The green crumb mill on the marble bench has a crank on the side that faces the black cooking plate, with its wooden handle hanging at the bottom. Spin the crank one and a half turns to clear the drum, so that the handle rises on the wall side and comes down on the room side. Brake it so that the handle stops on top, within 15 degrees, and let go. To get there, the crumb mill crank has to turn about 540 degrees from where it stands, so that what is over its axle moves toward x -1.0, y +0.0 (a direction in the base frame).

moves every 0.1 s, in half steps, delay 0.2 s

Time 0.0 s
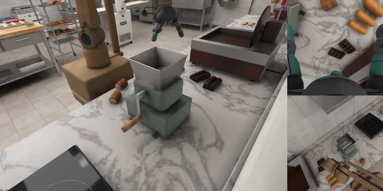C537 R521562446500600500569500572133t500420620i570540620m430540620e423480483

hold
R489502494501500498500
R473506483500498496500
R452510471500498491500t500501501i498499501m502499501
R435514460500498488500t500505502i493496503m507496503
R424516452499498486500t500503500i497498500m503498500
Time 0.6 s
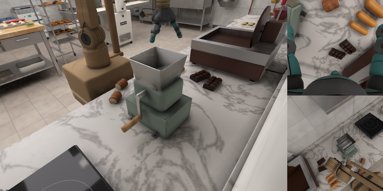C537 R516563443503600500568497573133t500420620i569540620m431540620e418480485

R416518445499498486500t500505501i496497502m504497502
R411518438499498486500t500510503i487492504m513492504
R412518436497496485500t500500499i501500499m499500499
R413516434498496483500t500500498i501501497m499501497
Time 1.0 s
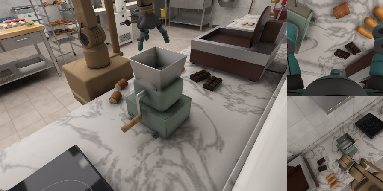C537 R499567432514599500566490574126t500426622i563536622m437536622e408481492

R414516433500498484500t500498497i504502496m496502496
R417518427499498486500t500504498i499500497m501500497
R420518425497496485500
R424518422497496485500t500505500i497498500m503498500
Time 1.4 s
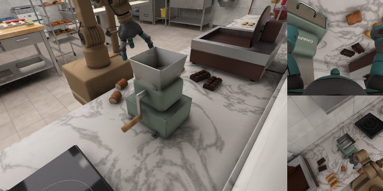C537 R481571418526597501563482576123t500427620i562536620m438536620e407481499

R428518420499498486500t500505500i496498500m504498500
R432520415499498486500t500506500i496497500m504497500
R435522410499498486500t500505500i496498500m504498500
R442524407499498486500t500505500i496498500m504498500
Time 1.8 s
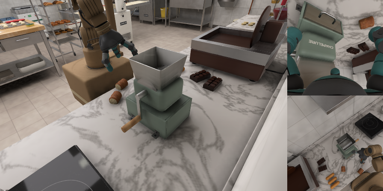C537 R466575401538593501558476577113t500434619i558534620m442534620e414480493

R450526404500496484500t500506500i496497500m504497500
R462530402500496484500i493496500m507496500
R470534400499498486500t500505500i496497500m504497500
R482538399499498486500t500505500i496498500m504498500
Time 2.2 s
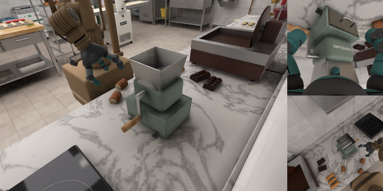C537 R455580381549587502553469579102t500440619i553531620m447531620e418481472

R491542399500496484500t500505500i496498500m504498500
R502546401500496484500t500505500i496498500m504498500
R510548403500498484500i496497500m504497500
R517546411499498486500t500504500i496497500m504497500
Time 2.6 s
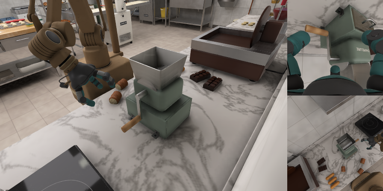C537 R453589360558581503547463580091t500446619i549528620m451528620e418489446

R519542424498498487500t500509499i488493499m512493499
R520536438499498490500t500501500i499500500m501500500
R517528452499500490500t500498500i501500500m499500500
R515522465499500493500
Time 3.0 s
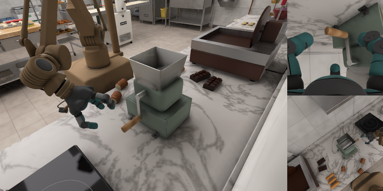C537 R457598344566575504542459581076t500452619i542524619m458524619e418500428

R510514478500500496500
R507508488499500497500
hold
hold
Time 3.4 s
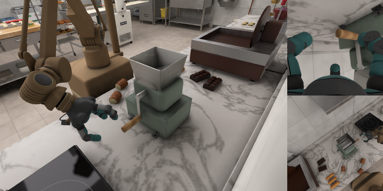C537 R459602338569573504540458581083t500448619i545526620m455526620e419505423

hold
hold
R513512505t500502500i498499500m502499500
R529526509t500505500i495497500m505497500
R543538512t500509500i492496500m508496500
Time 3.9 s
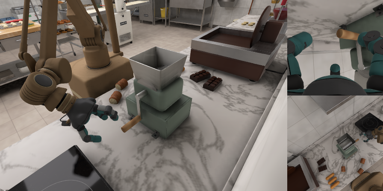C537 R460603338569572504540458581083t500448619i545526620m455526620e419505422

R549542515t500503500i499499500m501499500
R549544518t500507499i491495498m509495498
R550544516t500501500i499499500m501499500
R545540513t500504500i496498500m504498500
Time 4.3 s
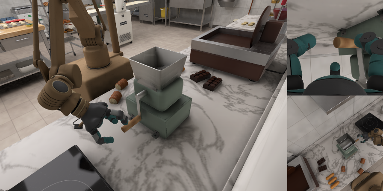C537 R470611341569572504540458581071t500454619i540523619m460523619e424509419

R540534510t500505499i493496498m507496498
R534528509t500514496i483490493m517490493
R527524508t500501501i499500501m501500501
R520518504t500501501i501500502m499500502
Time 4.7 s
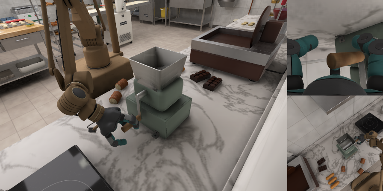C537 R478619344569572504540458581054t500461618i532518618m468518618e428513416

R514510503t500501502i501501503m499501503
R508506502t500507501i495497501m505497501
Rt500510500i492495500m508495500
Rt500512500i490494500m510494500
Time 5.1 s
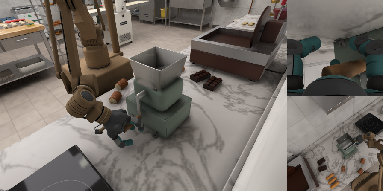C537 R482622344569572504540458581050t500465619i530518619m470518619e430514415

Rt500512500i490494500m510494500
Rt500509500i489494502m511494502
Rt500511493i485491490m515491490
Rt500501500i498499499m502499499
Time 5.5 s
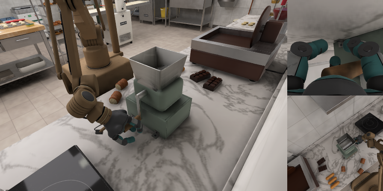C537 R482622344569572504540458581026t500478620i521512621m479512621e430514415

R500498500t500501501i499499502m501499502
R508498493t500503499i495497497m505497497
R519498483t500499501i501501503m499501503
R531494472t500499501i500500502m500500502
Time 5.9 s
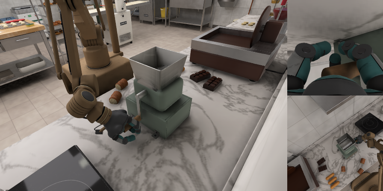C537 R482622344569572504540458581015t500482619i515509620m485509620e431515415

R542486461t500498502i503502504m497502504
R551474453
R553456449i498499500
R552436451
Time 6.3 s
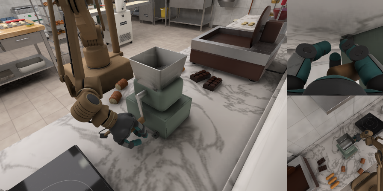C537 R490620336569572504540458582018t500481620i518510623m484509622e434518413

R546418457i497498499
R533404468i496498498
R519394483i495497498
R500390500
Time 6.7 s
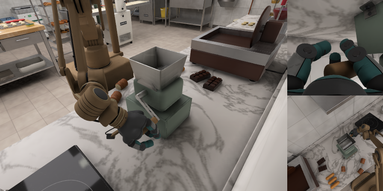C537 R500604327569573504540458582017t500481620i517510624m484509622e437516415

R485392515
R469400531i496498498
R455408544
R442424557
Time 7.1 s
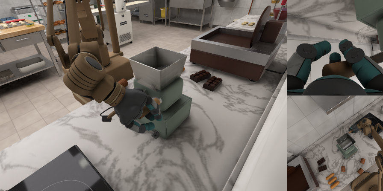C537 R498582329569573503540458582016t500481620i516509623m484509622e434505424

R431442567502500501500i497498497
R423466574
R419490577
R419516577i502501501
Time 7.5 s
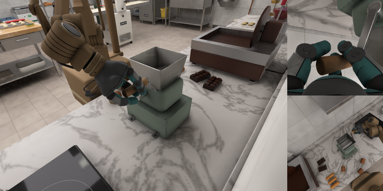C537 R484570342569573503540458581016t500480620i513507621m482510623e427493439

R424540573i503502503m504498499
R433562564m505497498
R444578554
R458592539
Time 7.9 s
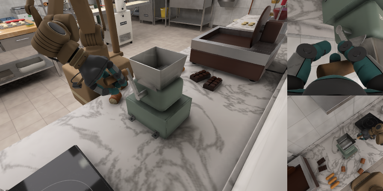C537 R469577357569573503540458581018t500481620i516509623m482510624e421488448

R472602526m505497498
R489606508
R504606493m504498498
R521600477
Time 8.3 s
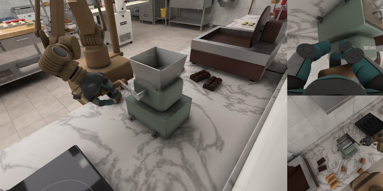C537 R463598363569572504540458581016t500481620i516509623m484509623e420493439

R538592464
R553578449
R567564439m498501501
R576542432m497502501
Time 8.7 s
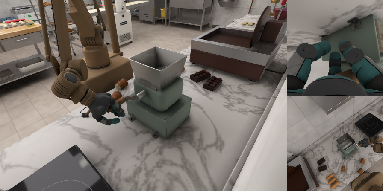C537 R469617356569572504540458581014t500481620i516509623m488507621e424506422

R579522427
R580498425m498501501
R579476427
R572448435i498499499
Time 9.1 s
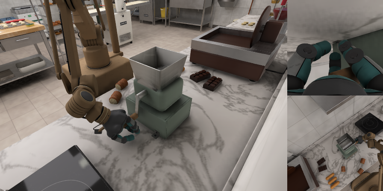C537 R485623341568573504540458581017t500481620i517510624m485509622e432517414

R563428443i498499498
R550414454i497499498
R537404465i498499498
R519396481
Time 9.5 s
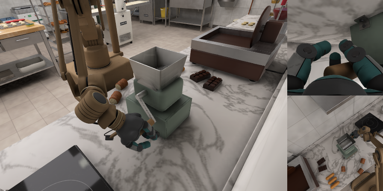C537 R498610329568573504540458582016t500481620i516509623m484509623e437518414

R505392496
R486392513i498499499
R472396526
R461410538
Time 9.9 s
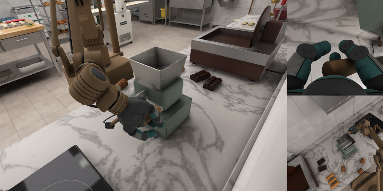C537 R500588327568573504540458581017t500481620i516509622m485509623e435509421

R455428546
R451448548i497498499
R451462548
R455476544i497498499
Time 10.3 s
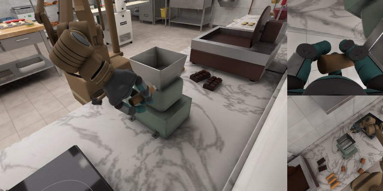C537 R491573336568573503540458581017t500480620i516509622m484509623e430498433

R461486538i499500500
R467494532i501501501
R472498526
R481500519t500501499m503498498
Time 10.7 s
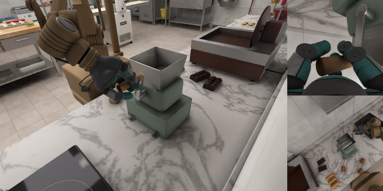C537 R483569344569573504540458581017t500480620i514508622m482510624e426492440

R487502511m504498498
R494502506m505497497
hold
R499502502t500500501m506497497
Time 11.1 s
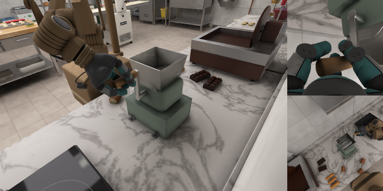C537 R480569346569573504540458581018t500481619i516509623m482510624e425491442

hold
Rt500498500i501501498m503498495
R495502497t500494500i506503497m496502495
R491502491t500491500i509505498m491505494
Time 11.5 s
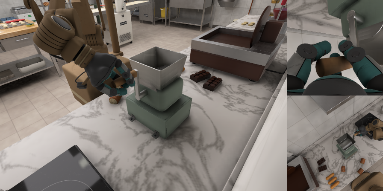C537 R480569346568573504540458581016t500481620i515509623m484510622e425491443

R486502483t500489500i512507498m487507492
R481500476t500488500i513507500m483510495
R471498466t500488500i513507500m486508501
R459498457t500488500i512507500m489507505
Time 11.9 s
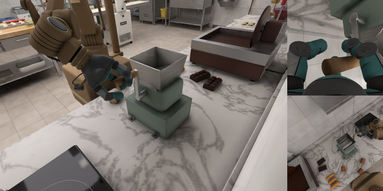C537 R477570343568573504540458581037t500470620i524514619m475515614e424492440

R449494456t500488500i512507500m491505505
R441488461t500488500i512507500m491505503
R437476477t500488500i512507500m490506502
R436468492t500488500i512507500m489506501
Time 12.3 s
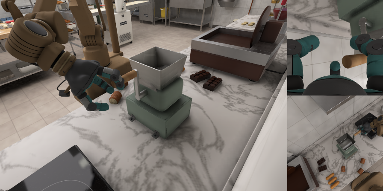C537 R467568335568573504540458581066t500456620i537521620m462522619e421495435

R442462507t500488500i511507500m489506500
R453462515t500488500i511506500m489506500
R465468518t500488500i511506500m489507500
R475476516t500488500i511506500m489507500
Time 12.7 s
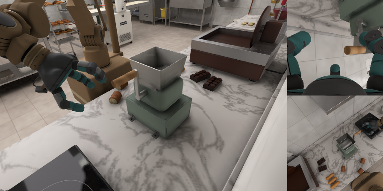C537 R455561335568573504540458581094t500442620i550529620m451528620e417494437

R486488508t500488500i511506500m489507500
Rt500488499i511506499m489506499
Rt500490500i511506499m489506499
Rt500493500
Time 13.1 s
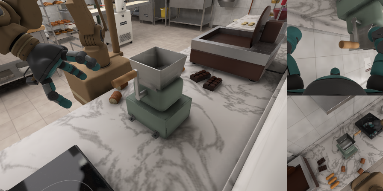C537 R452558337568573504540458581123t500427620i562536620m438536620e416492440

Rt500496500
hold
hold
hold
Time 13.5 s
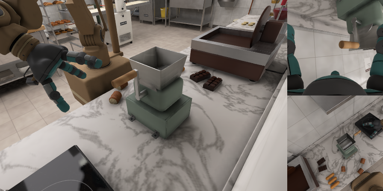C537 R452558337568573504540458581133t500420620i570540619m430540619e416492440

hold
hold
hold
hold
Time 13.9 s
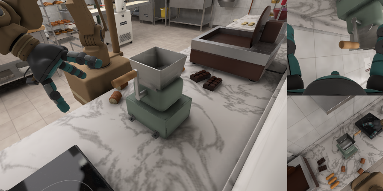C537 R452558337568573504540458581133t500420620i570540619m430540619e416492440

hold
hold
hold
hold
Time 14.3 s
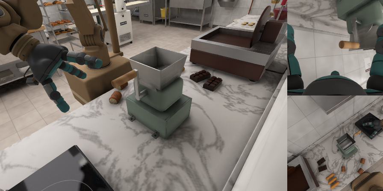C537 R452558337568573504540458581133t500420620i570540619m430540619e416492440

done
